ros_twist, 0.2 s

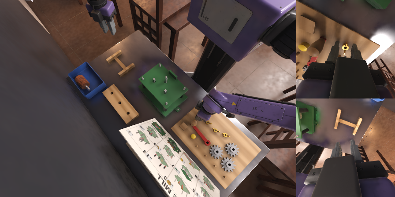R 495 -278 261, 0 1 -100, 54 -84 -1, 28. L 356 238 24, -1 0 -100, -94 -34 1, 36. Base. Camera 633 249 736, -16 -32 -93, -80 59 -6

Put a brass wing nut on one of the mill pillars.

right_twist: {linear: {x: 0.000, y: 0.000, z: 0.000}, angular: {x: 0.00, y: 0.00, z: 0.00}}
right_gripper: {position: 0.028}
left_twist: {linear: {x: 0.000, y: 0.000, z: 0.000}, angular: {x: 0.00, y: 0.00, z: 0.00}}
left_gripper: {position: 0.000}
cmd_vel: {linear: {x: 0.000, y: 0.000}, angular: {z: 0.00}}
